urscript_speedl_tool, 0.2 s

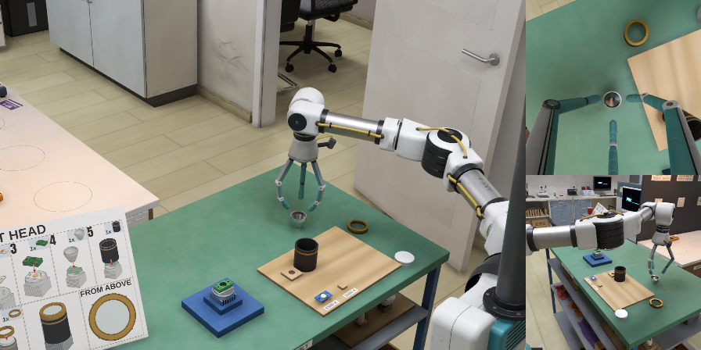R 148 1087 1700, 1 100 0, -14 0 -99, 57, tips 0 -35 199, 30 17 200, -30 17 200. Base. Camera 1170, 2 51 86, 100 -4 0

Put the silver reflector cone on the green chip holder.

speedl(in_tool([0.000, -0.005, 0.024, 0.00, 0.00, 0.00]), a=5)
rq_move(171)
set_thumb([0.000, 0.000, 0.000])
set_index([0.000, 0.000, 0.000])
set_middle([0.000, 0.000, 0.000])
set_base([0.000, 0.000, 0.00])
